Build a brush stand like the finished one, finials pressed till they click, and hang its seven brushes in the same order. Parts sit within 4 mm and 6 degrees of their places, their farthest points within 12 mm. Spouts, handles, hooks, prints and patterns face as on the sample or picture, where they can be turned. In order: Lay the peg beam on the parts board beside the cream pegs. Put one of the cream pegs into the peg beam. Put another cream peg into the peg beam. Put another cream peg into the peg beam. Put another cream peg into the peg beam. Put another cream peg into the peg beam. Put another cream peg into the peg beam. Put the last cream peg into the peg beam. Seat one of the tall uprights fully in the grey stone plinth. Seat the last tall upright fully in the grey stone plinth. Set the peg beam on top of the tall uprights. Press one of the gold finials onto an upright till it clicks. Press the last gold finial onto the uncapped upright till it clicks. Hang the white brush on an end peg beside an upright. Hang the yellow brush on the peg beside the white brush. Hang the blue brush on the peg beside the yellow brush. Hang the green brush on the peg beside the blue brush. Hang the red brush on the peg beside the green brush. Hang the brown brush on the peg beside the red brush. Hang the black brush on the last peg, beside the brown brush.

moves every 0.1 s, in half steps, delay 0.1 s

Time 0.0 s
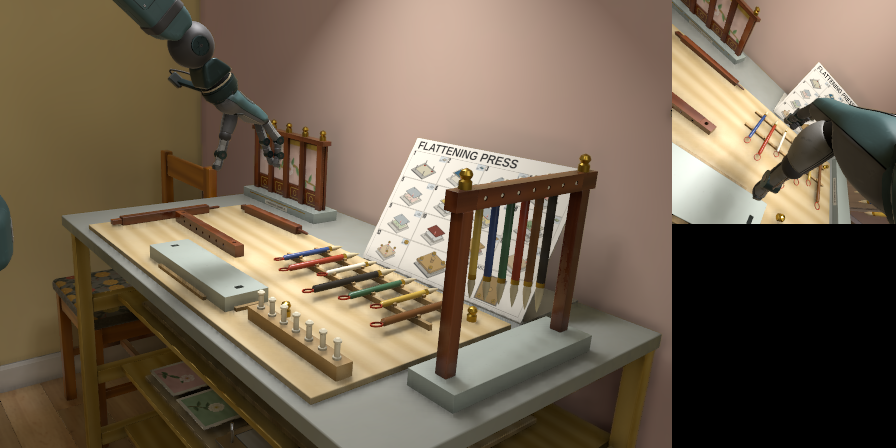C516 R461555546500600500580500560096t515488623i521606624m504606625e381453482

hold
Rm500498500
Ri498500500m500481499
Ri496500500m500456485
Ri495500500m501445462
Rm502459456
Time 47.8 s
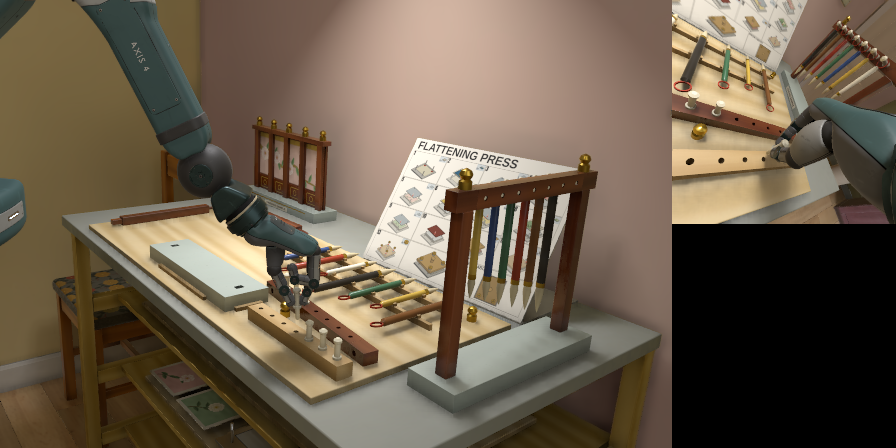C516 R490592477510599501599490504000t515537624i516555625m506544567e408470469

R537508588503488510500m500500497
R530512575503490508500
R517516548
R509522527502498502500
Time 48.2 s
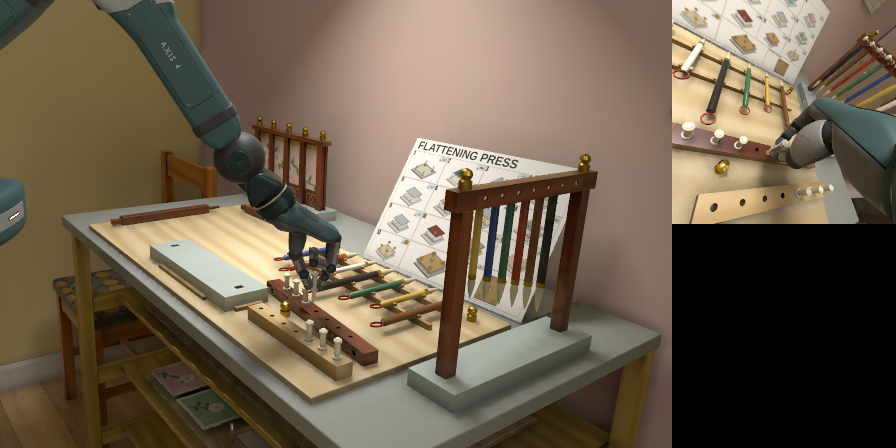C516 R496593494503600503599497512000t515537624i516555625m507544564e411472475

R503520510
R500514504
R500508502
hold
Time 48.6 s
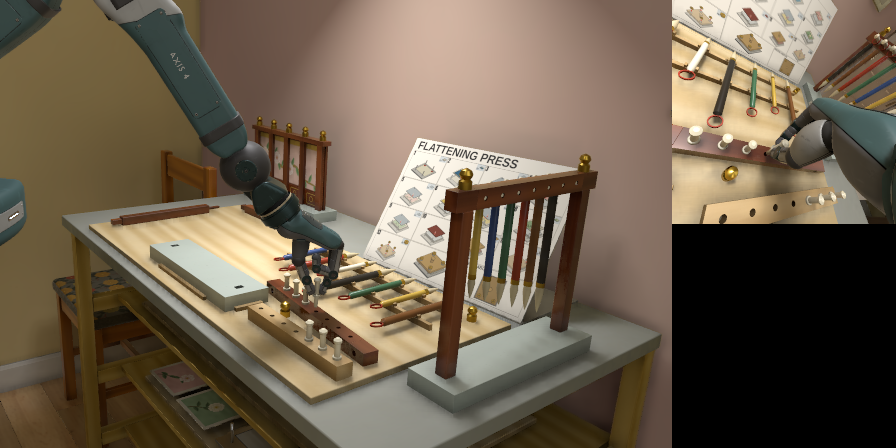C516 R497596495502600504599497512000t515537624i516555625m507544563e414475477

hold
hold
R498504500496494496500
R498508500495490493500t502510496i502490496m500501499
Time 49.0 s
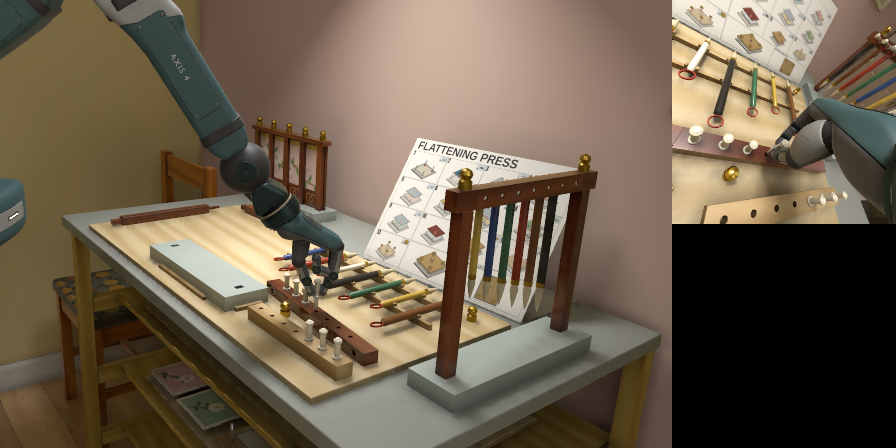C516 R497597496503600504599497512000t515537624i516555625m507544563e414476477

R498512500t501509497i501491497
R498512500i501492497
R500512500t501508497
R500510500500500500500
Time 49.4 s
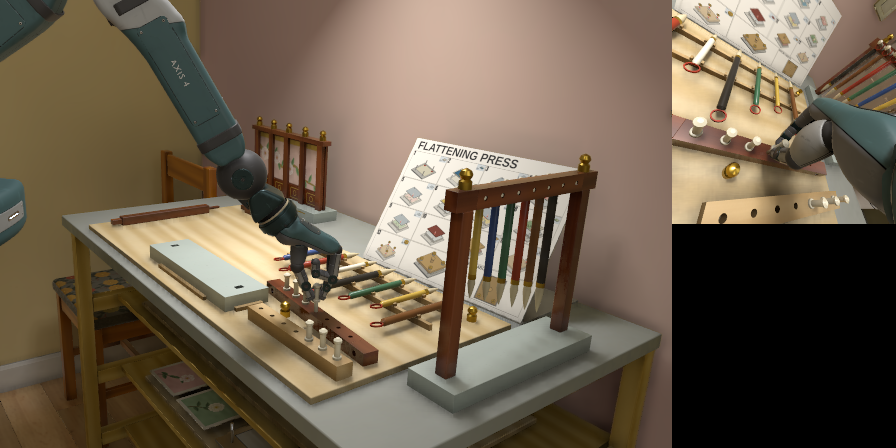C516 R497599496505600501599495516000t515537624i516555625m507545563e415477478

R500510500t501508498
Ri501493498
Rt501508498
hold
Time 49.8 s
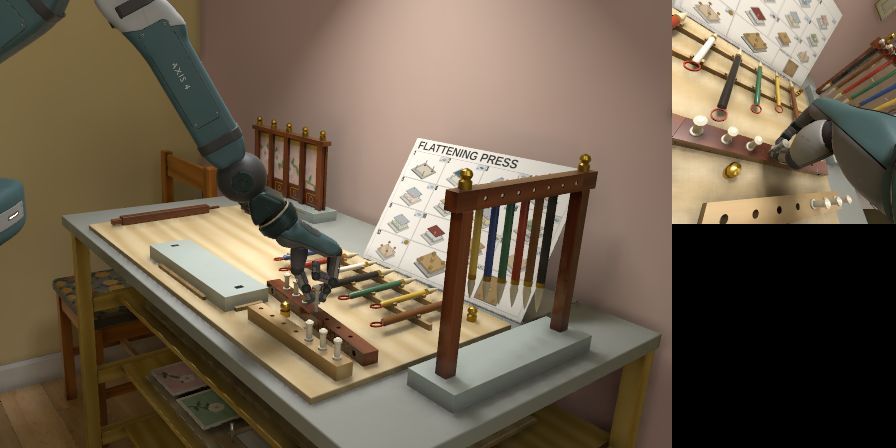C516 R497600496505600501598494516000t515537624i516556625m507545563e416478478

hold
R498512500
R498520500
R496528498500500500500
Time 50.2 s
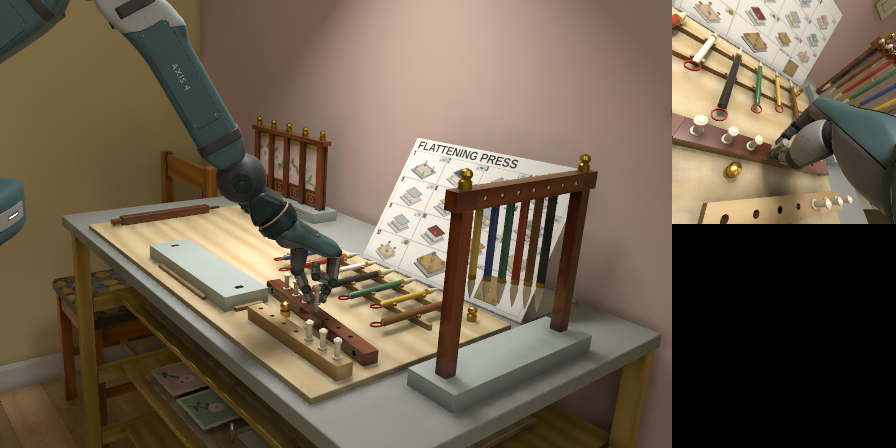C516 R497600496506600502598494516000t516537624i516556625m507545563e416478478

R496530498
R496528498500498500500
R496526500
R496526500500500500500
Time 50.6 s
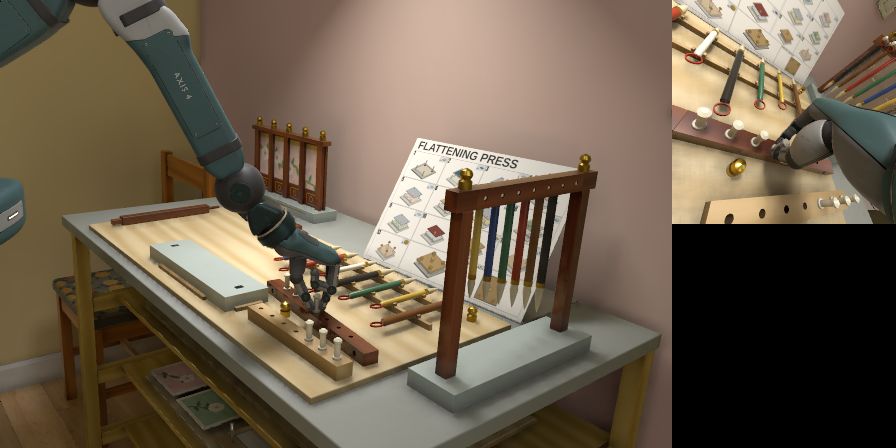C516 R497603496507600501598493517000t516538624i516556626m507545563e418480478

R496526498
hold
hold
hold
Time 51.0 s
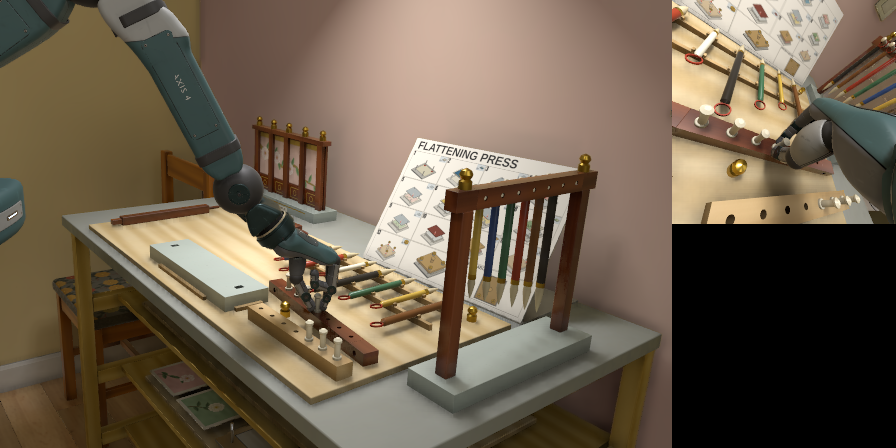C516 R497604496508600502598492517000t516539623i516558626m507545563e418480478

hold
hold
R498512498t500504499i501493498
R498500500500500500500t500501500i500498500
R500498500t500499500i500501500
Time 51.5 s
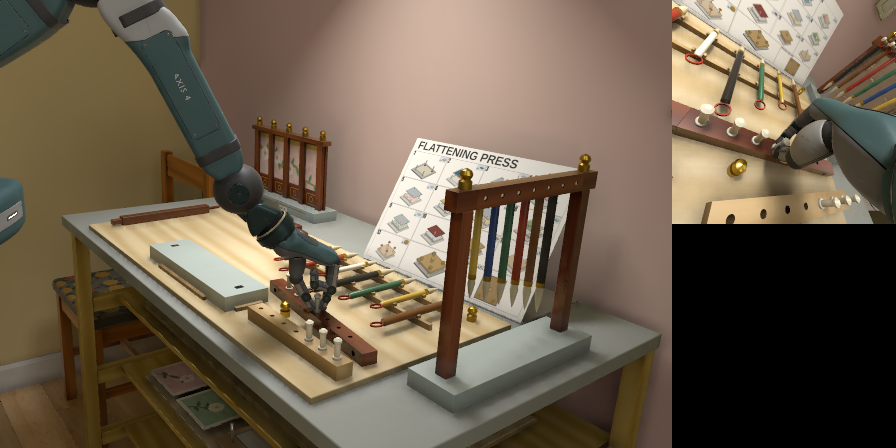C516 R497603496507600502598493517000t516539623i516558626m507545563e418480478

R498498498500500498500t500497500i499503500
R500498498t500495500i499506499m500500501
Rt500492500i499507499m500500502
Rt500495500i500504499m500499507
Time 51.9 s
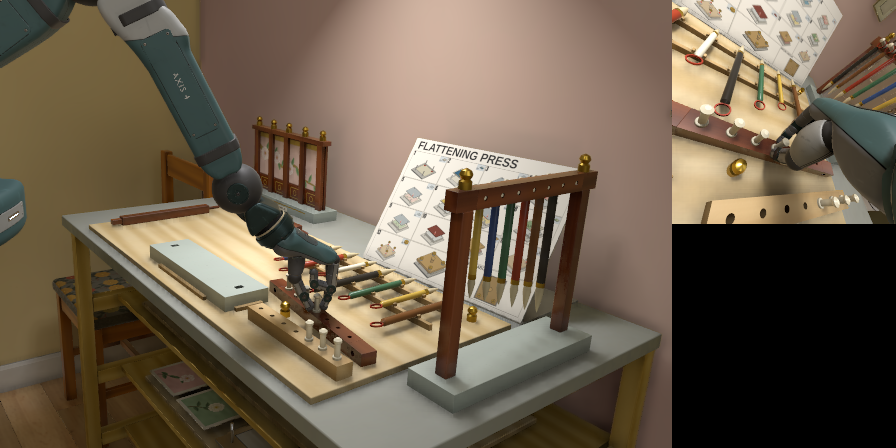C516 R497603496508600502598492516002t515535624i515561626m507545563e417479478

Rt500497501m500499504
R500498500m500499507
R500486500m500501504
R500472496
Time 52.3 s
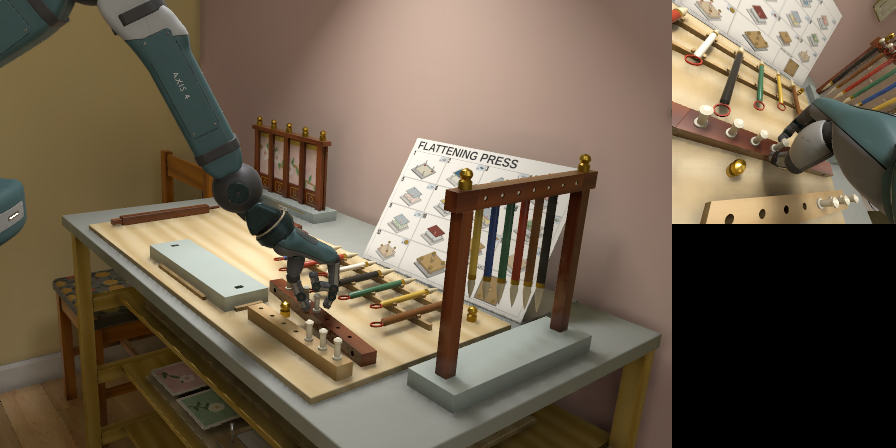C516 R497603496508600502598492516009t515530624i515565625m507544568e417479478

R498456480500504500500m499500502
R495448455500508500500
R492454423500514498500
R490468400500518496500m500500502
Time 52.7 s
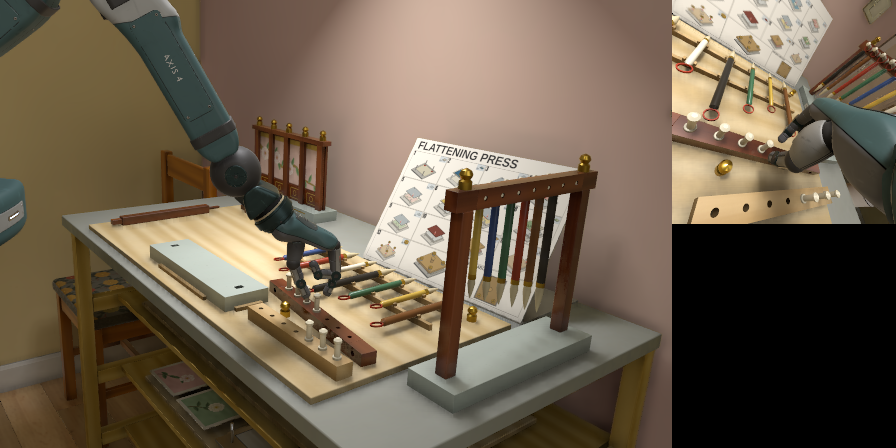C516 R496595491508600502599492514009t515530625i515565625m506544572e412474475

R490482398500520498500t500499500
R493490413498516498500m500500501
R496504439498510500500
R497518466498506500500
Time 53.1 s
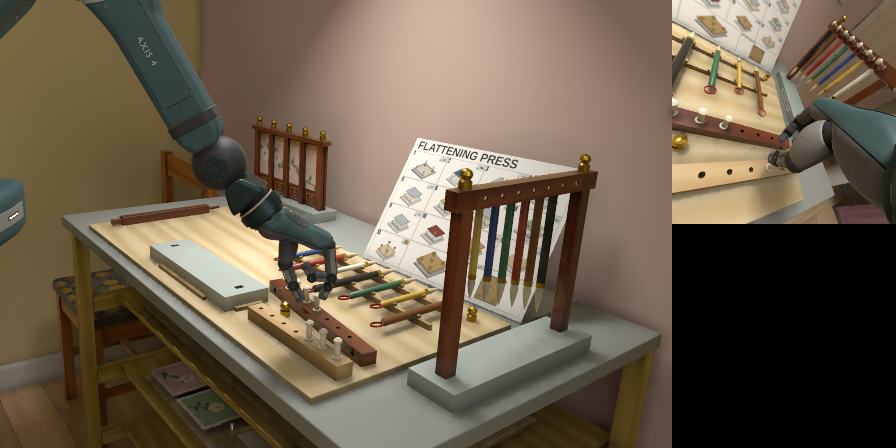C516 R495590473511599500599489501010t515529625i516565625m506544574e409470468

R499522486
R499516494
R500508498
hold
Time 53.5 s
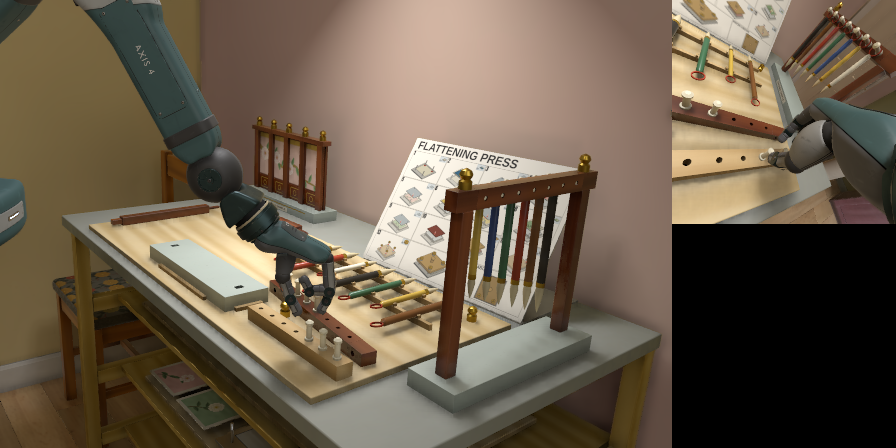C516 R494593468511599500599489499010t515529625i516565625m506544574e410471466

hold
hold
R498512500
R498526500
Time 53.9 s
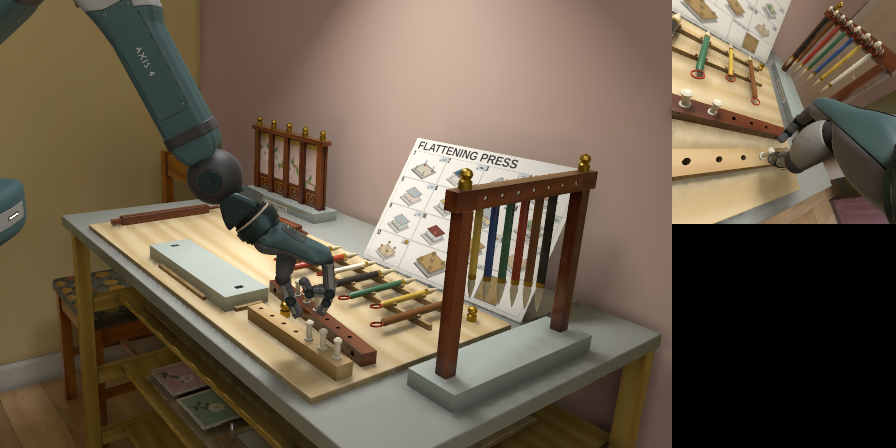C516 R495594468511599499599489499010t515529625i516565625m506544574e411472466

R500538500502502500500
R502540500t500506500i500497501
R500530500500500500500
R500514500t500506500i500496500
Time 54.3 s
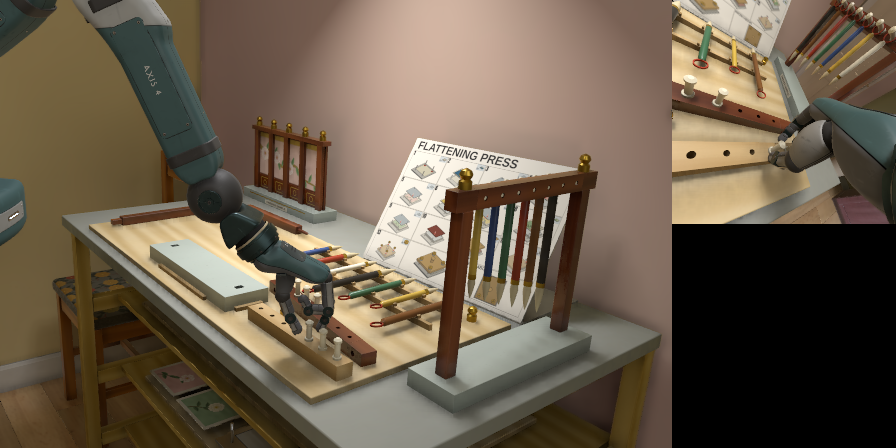C516 R494601468511599500599489498007t515532625i516564626m506544574e415476466

R500504500t500505500i500493500
Rt500505500i501493500
Rt500505500i501494500
Rt500502499i501496499
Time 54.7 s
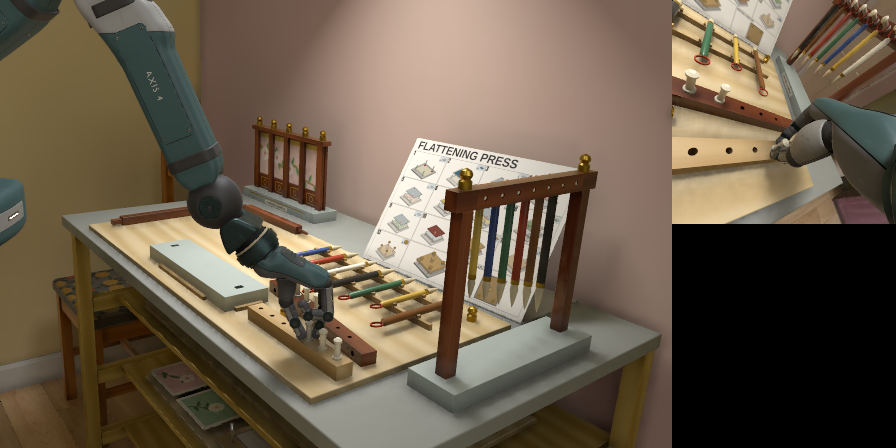C516 R494602468511599500599489498000t515537625i516558626m506544574e416477466

Rt501507497i501492497m500500499
Rt501512495i502487495m500500497
Rt502514495i502487495
Ri502487495m500500497
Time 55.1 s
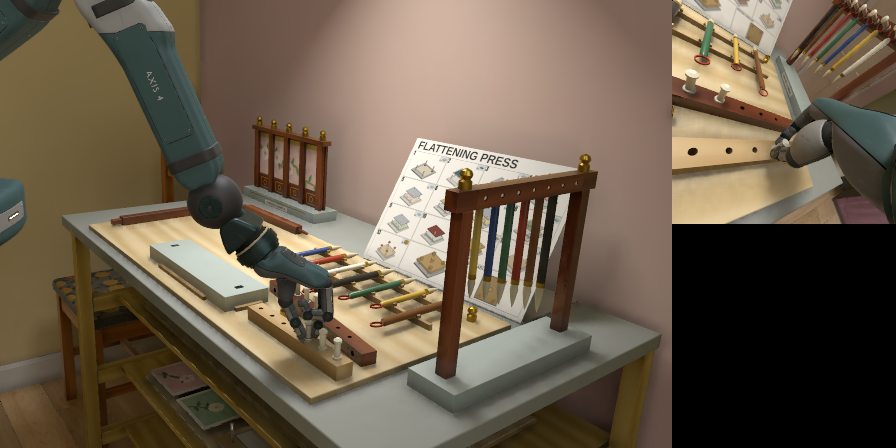C516 R494602468511599500599489498000t515538624i516556626m506544572e416477466

R500498500m500500497
R500486500t502514495m500500497
R500472500m500500497
R500448504
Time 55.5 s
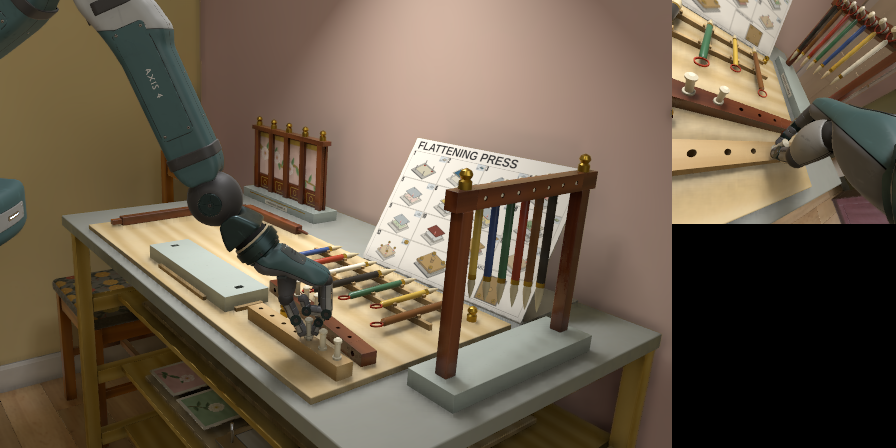C516 R495601468511599500599489498000t515538624i516556626m506544569e415476466

R505436515500498500500m500500497
R517454548500490502500
R528484579500484504500
R531506588500482504500m500500497
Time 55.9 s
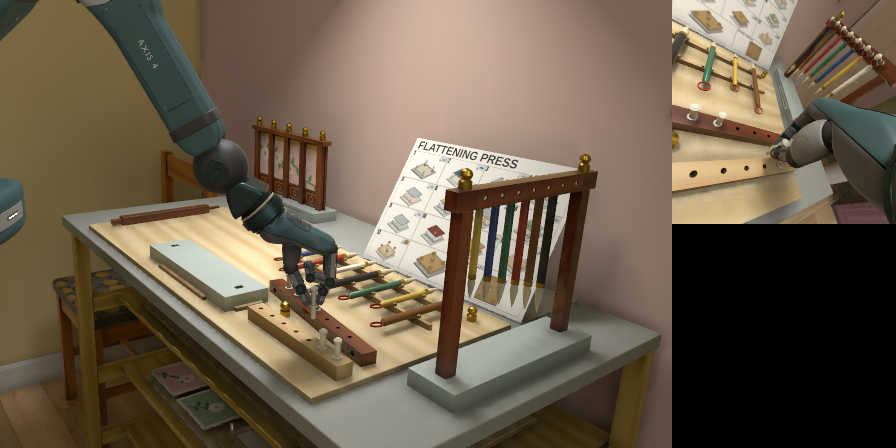C516 R497591475510599500599490503000t515538624i516556626m506544566e410471468

R527510575500486502500
R515516548500492502500
R508522525500496500500
R503522510
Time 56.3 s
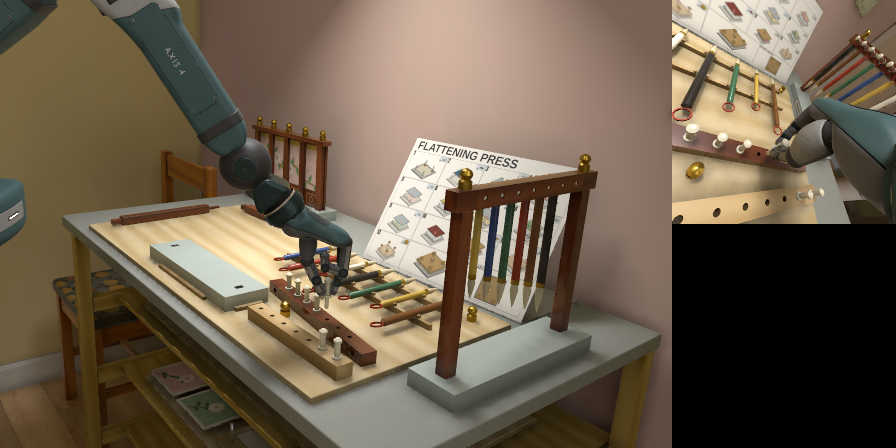C516 R501593487508600501599492511000t515538624i516556626m506544563e413474473

R502514504
hold
R500502500
hold
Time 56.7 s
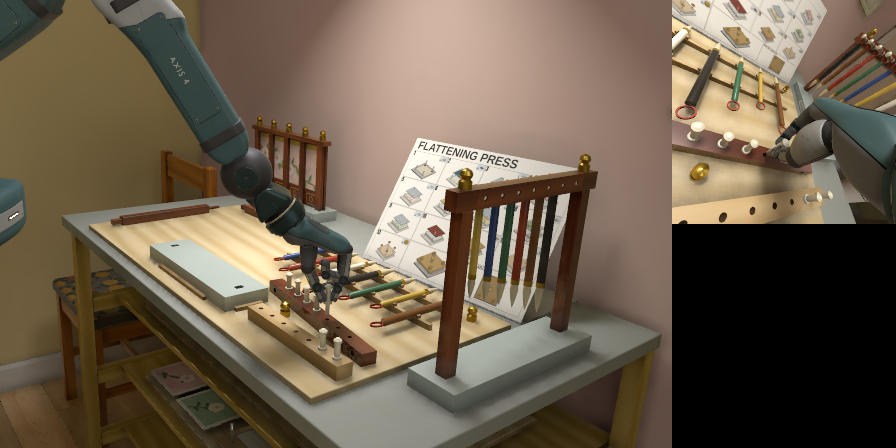C516 R501596488508600501599492512000t515538624i516556626m506544563e415477474

hold
R500506500500500498500t502512496i502488496m500501499
R498512500t502511496i502489496
R498514500t502510497i502490497
R500514500
R500512500i501490497
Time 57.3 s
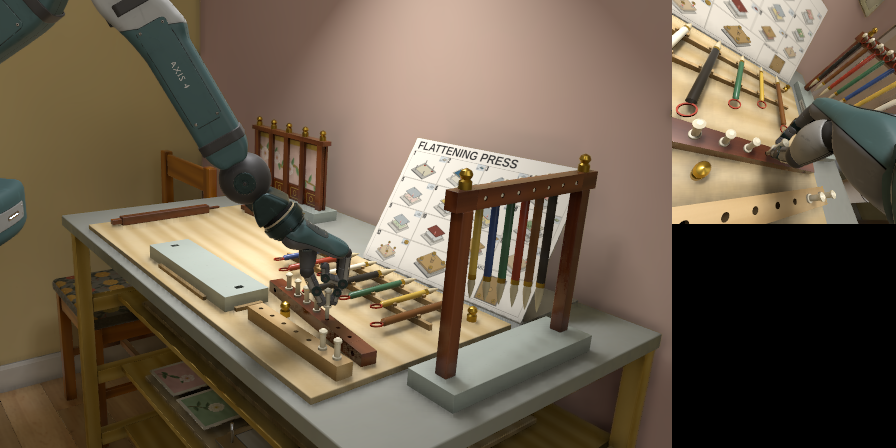C516 R501598488509600501599491512000t516538624i516556626m506545562e416478474

R500510500t501509497
R500510500i501491496
hold
Ri501491497
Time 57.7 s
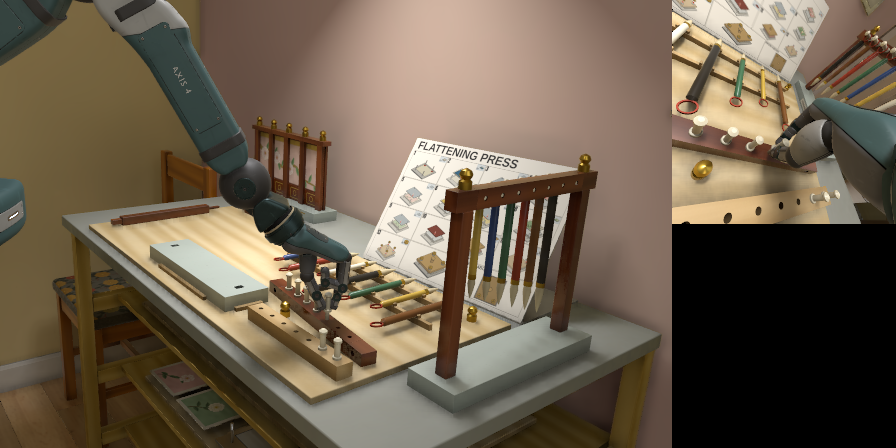C516 R501600488509600501599491512000t516538624i516556626m506545562e417479475

hold
hold
R498512500
R496520500500500498500
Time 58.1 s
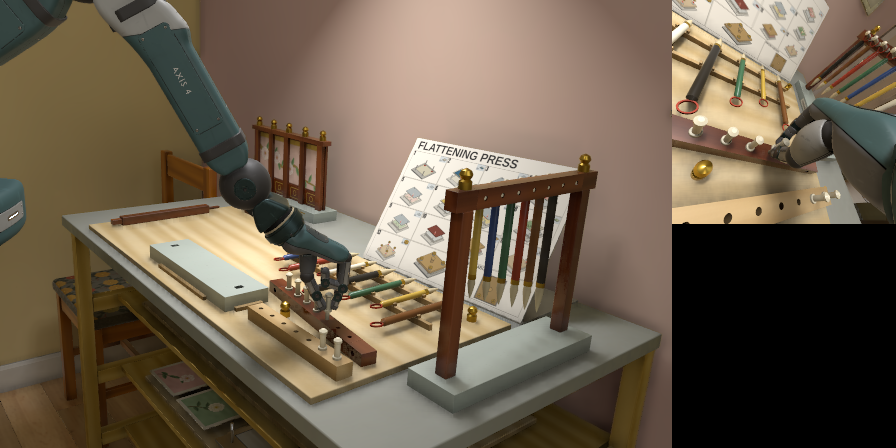C516 R501600488509600501599491512000t515538624i516557626m506545562e417479475

R496524500
R496524500
R496524500502502500500
R496526500
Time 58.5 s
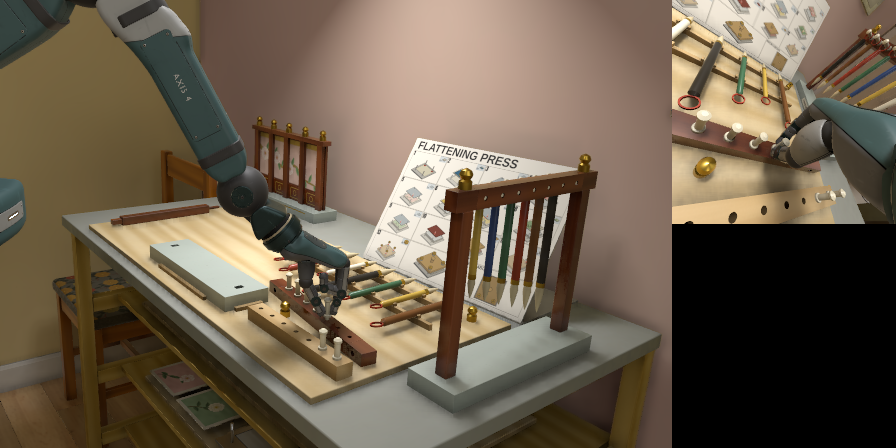C516 R501602488511599501599489512000t515538624i516557626m506545562e419480475

R496526498
R496530498
R496532500
R498532500
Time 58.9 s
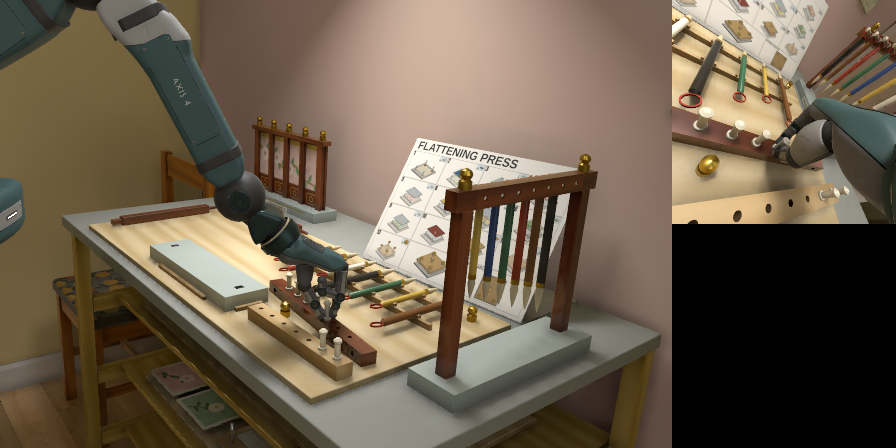C516 R501603488512599502599488511000t515540623i516558626m506545562e419481475

R498532498
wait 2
R498516500t501503499i501494498
R500502500500500500500t499500500i500499500
R500498500t500498500i500502500
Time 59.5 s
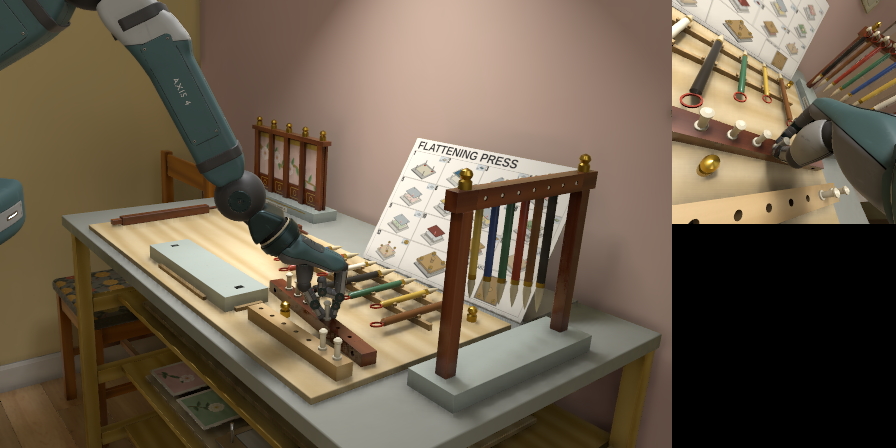C516 R501603488511599502599489511000t515540623i516559626m506545562e419481475

Rt500496500i499504500
Rt500492500i499508499m500500502
Rt501492501i500506499m500497504
Ri500503499m500499505
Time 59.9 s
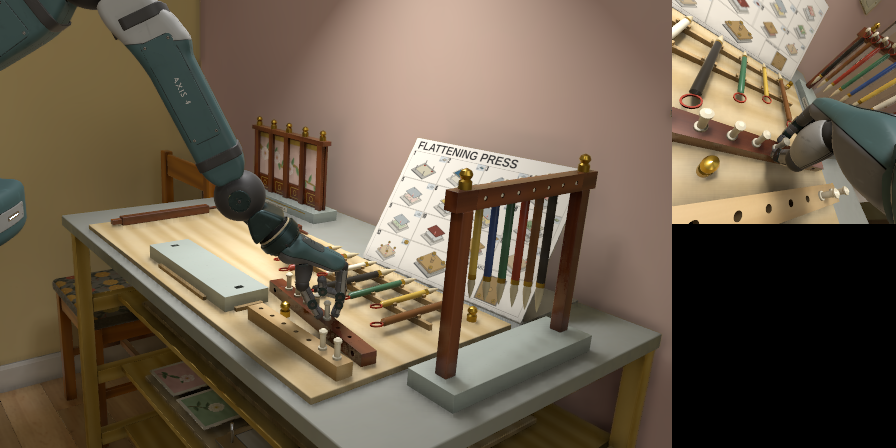C516 R501603489512599502599488511006t514534623i515564626m506545563e419481475

Ri500499500m500499508
R500498500
R500486500m500501504
R496472500m500500502
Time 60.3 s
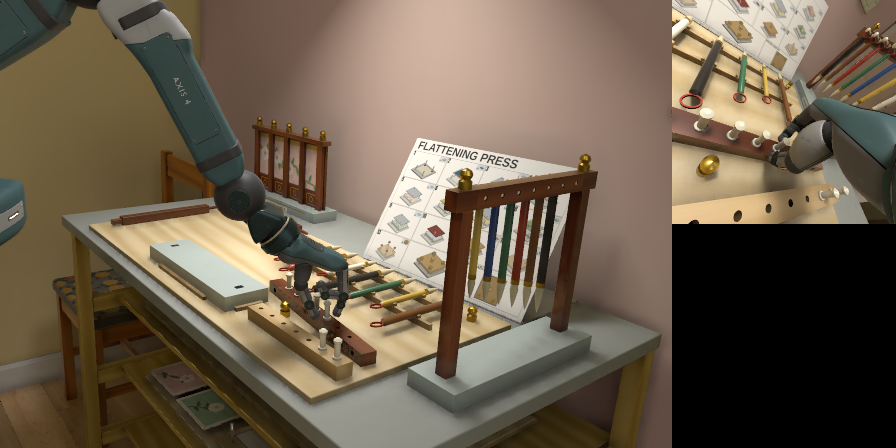C516 R501603489512599502599488511009t515530624i515565626m506543571e419481475

R482454498m500500502
R466444499
R436446497500498498500m500500502
R414456495
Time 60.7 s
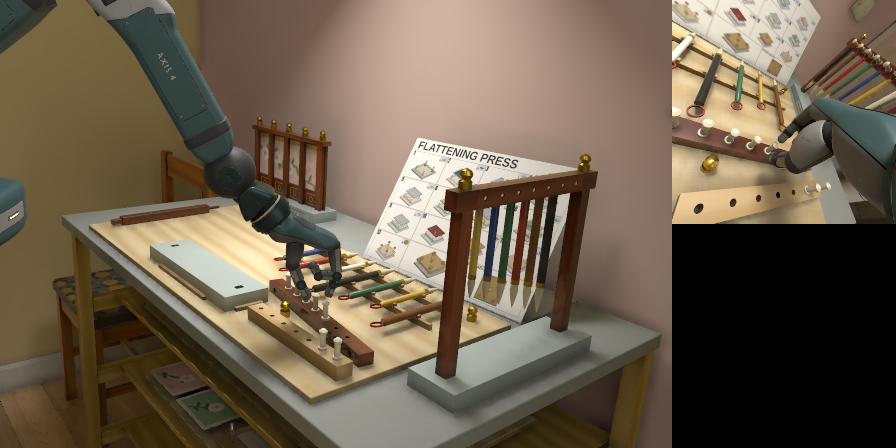C516 R496593488512599502599488511009t515530624i515565626m506543573e413474474

R412466495500498498500
R424474496500498498500
R444484498
R460490500
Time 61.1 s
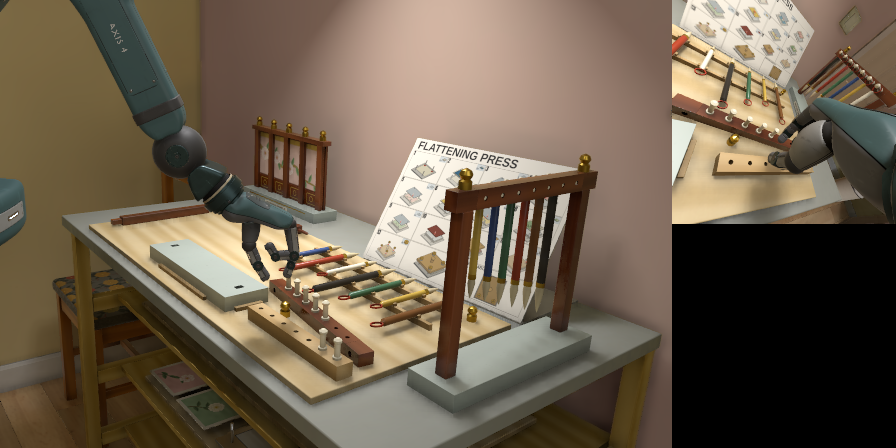C516 R479586487514599502598485512009t515530624i515564626m506543574e400464473

R478496500
R486498501
hold
R496500500498498500500
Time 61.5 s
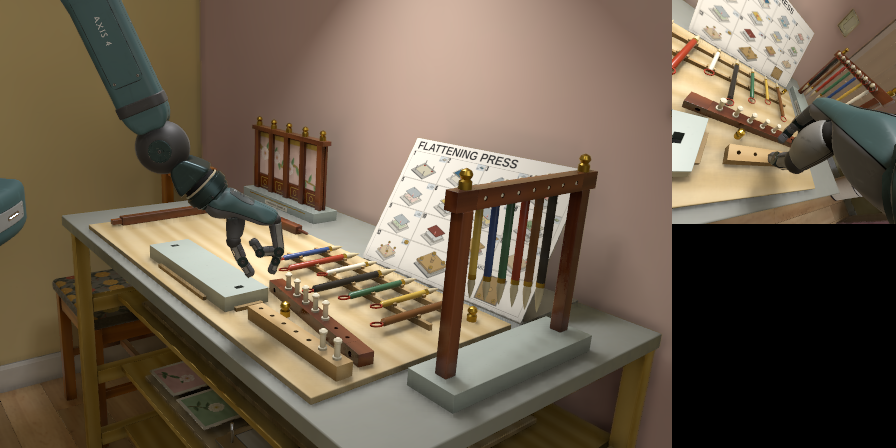C516 R474585487514599503598486512009t515530624i515564626m506543574e396461473

hold
R500500500
hold
hold
B501500496
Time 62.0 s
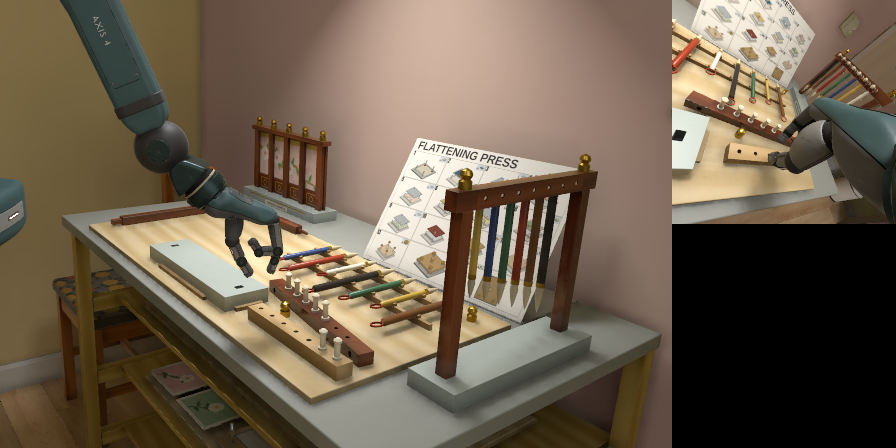C516 R474585487514599502598486513009t515530624i515564626m506543574e396461473

B502500485
B505500469
R500500498 B507500453
B509499440
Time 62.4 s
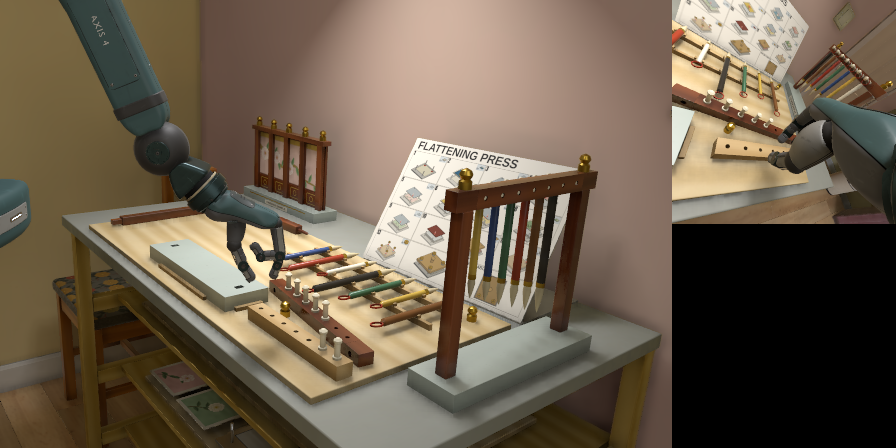C516 R476585479514599501599486508009t515530624i515564626m506543574e397461470

R500500498 B511499431
R500500498 B512499427
B512499428
B511499431
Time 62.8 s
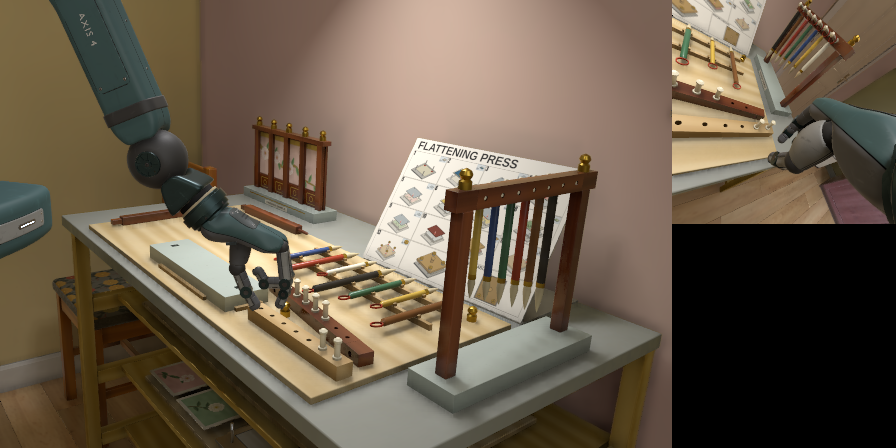C516 R480585451514599498598486488009t515530624i515564626m506543574e401461459

B509499439
B507500450
B505500465
B503500481
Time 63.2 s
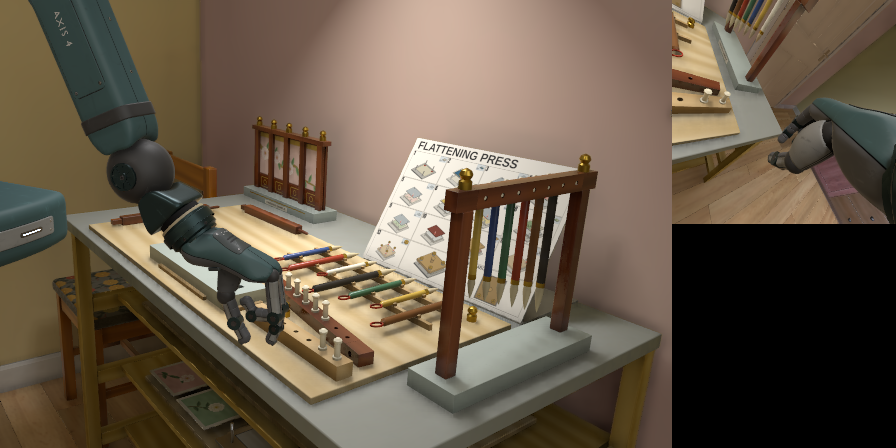C516 R479585427514599496595486472009t515530624i515564626m506543574e402461447

R500500502 B504500500
B512500520
B522501539
R504502500 B532501554
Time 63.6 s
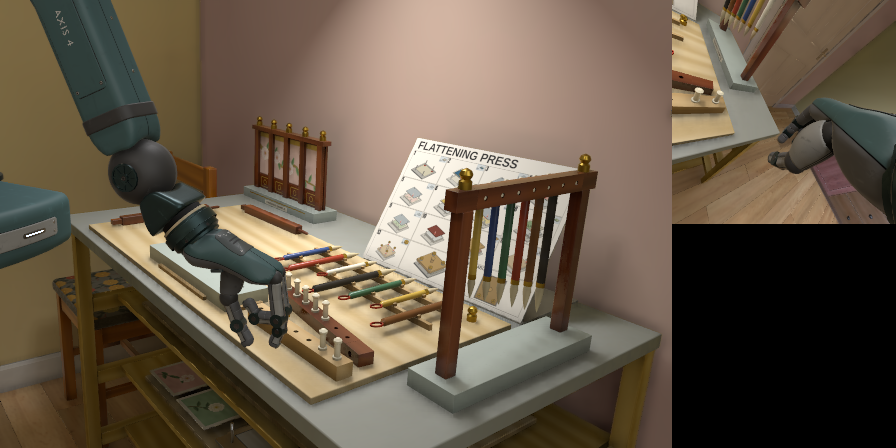C516 R482585428514599496595485473009t515530624i515564626m506543574e404461445

B538502564
B541502568
R502500502 B538502565
B533502555
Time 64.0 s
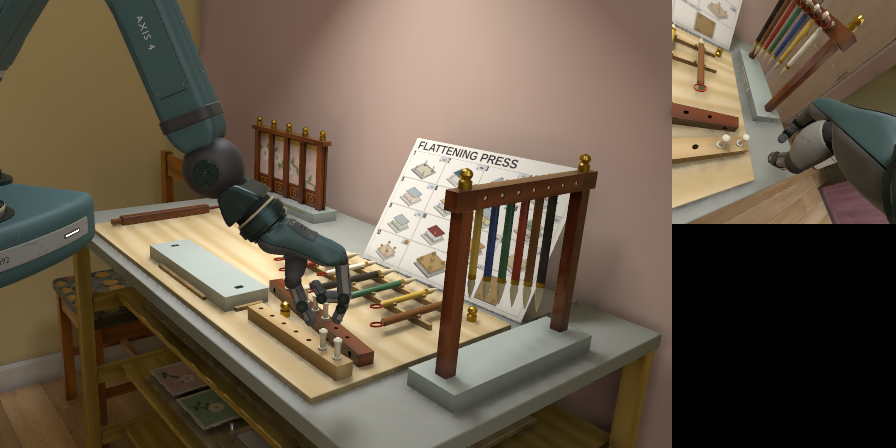C516 R502585447514599499599486491009t515530624i515564626m506543574e420461450

B524501542
R498500498 B513501522
hold
R496498498
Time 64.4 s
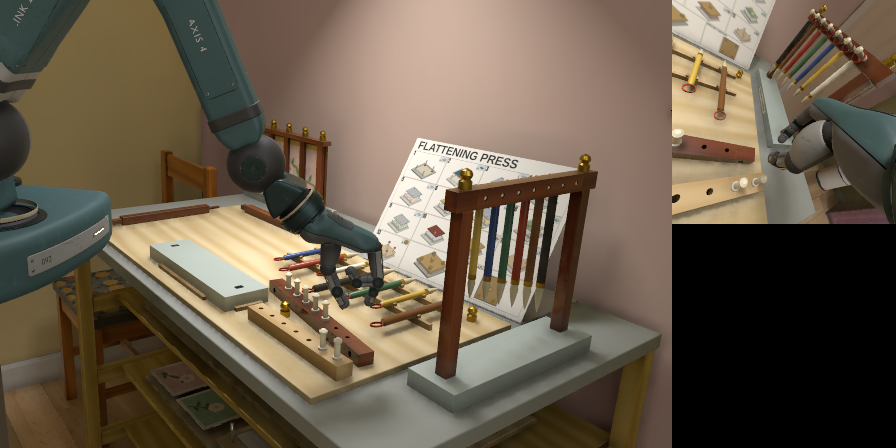C516 R511586460514599500599486501009t515530624i515564626m506543574e431461455

hold
hold
hold
hold
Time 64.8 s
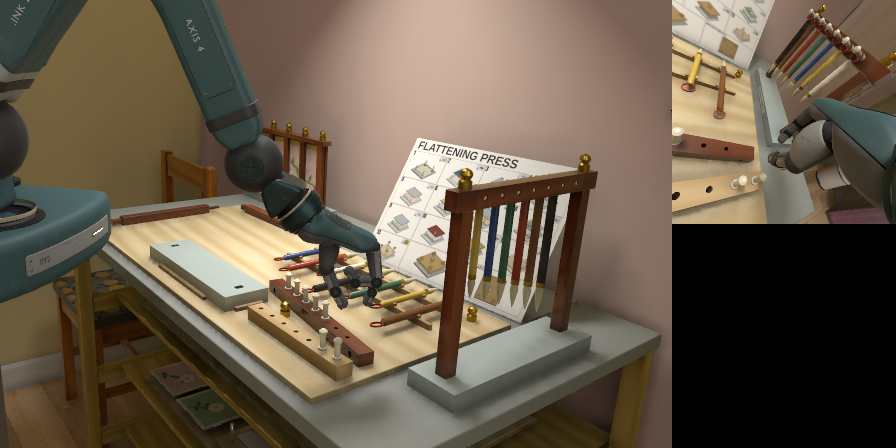C516 R511585459514599500599486501009t515530624i515564626m506543574e431461455

R488504503
R474510503500500502500
R453518507500498504500
R445524508499498506500
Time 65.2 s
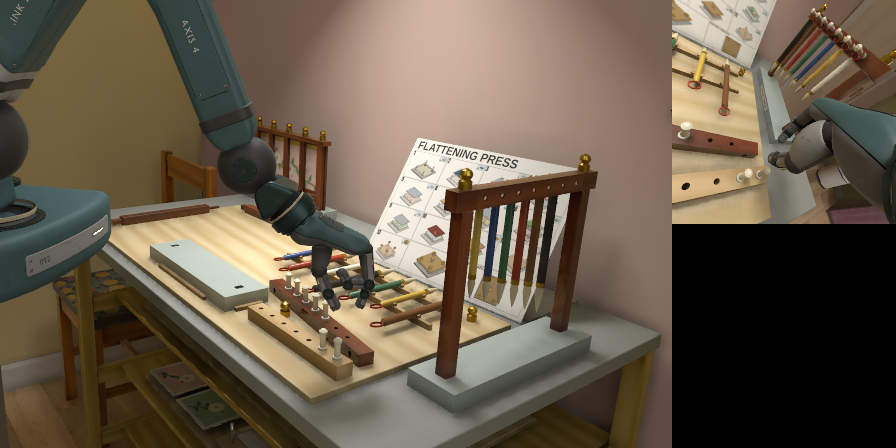C516 R507587460513599500599487501009t515530624i515564626m506543574e431461455

R457528508
R476528504
R490522501500500502500
R498514502
